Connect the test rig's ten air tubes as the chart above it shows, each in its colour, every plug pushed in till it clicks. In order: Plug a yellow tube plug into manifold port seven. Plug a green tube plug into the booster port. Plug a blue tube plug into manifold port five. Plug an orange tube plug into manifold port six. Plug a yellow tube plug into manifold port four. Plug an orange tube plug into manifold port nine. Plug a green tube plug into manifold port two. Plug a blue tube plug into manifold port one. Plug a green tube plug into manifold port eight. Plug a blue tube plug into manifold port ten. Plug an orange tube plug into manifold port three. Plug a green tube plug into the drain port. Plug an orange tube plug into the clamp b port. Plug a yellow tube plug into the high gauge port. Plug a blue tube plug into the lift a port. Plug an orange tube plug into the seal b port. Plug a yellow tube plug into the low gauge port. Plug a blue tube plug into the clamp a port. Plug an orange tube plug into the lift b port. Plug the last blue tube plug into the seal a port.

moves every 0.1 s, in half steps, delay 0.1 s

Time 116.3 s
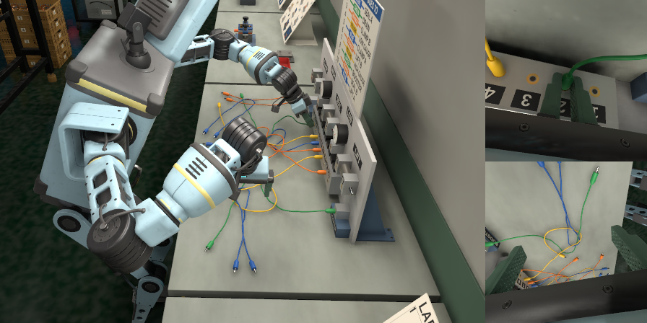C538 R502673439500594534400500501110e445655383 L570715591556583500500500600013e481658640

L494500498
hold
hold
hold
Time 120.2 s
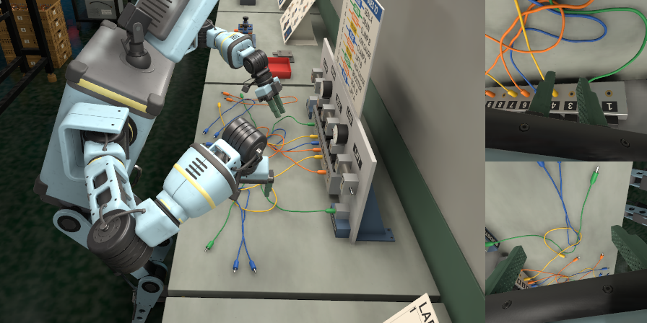C538 R502673439500594534400500501110e445655383 L537705590545584471555499583029e460654659

L383516496500584502503
L384520498500586502500
L382520500502588502500
L380524503502588502500
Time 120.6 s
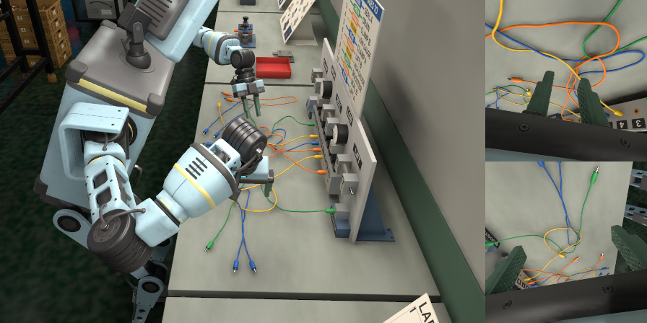C538 R502673440500594534400500501110e445655383 L511708589518586452594499534032e445656666

L380528503500586502500
L390530504500580502500
L408528507502568500500e490500503
L436522505500548500500
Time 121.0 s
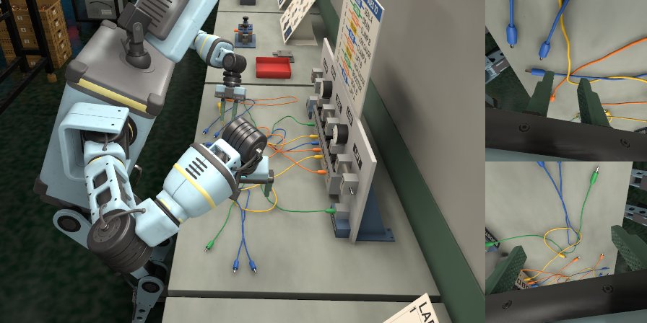C538 R502673440500594534400500501110e445655383 L487714590487586451597500474032e438658668

L462514503500530500500
L482508503
hold
L500500500
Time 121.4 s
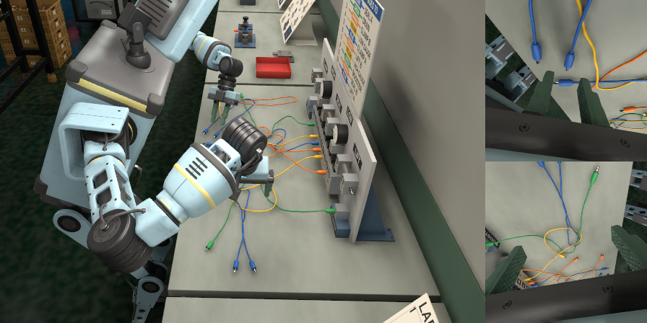C538 R502673439500594534400500501110e445655383 L480717591479587455590500457032e437658669

hold
L500502498
L498510496500498502500
L497522492500496502500
L497532488500494500500
L497536488
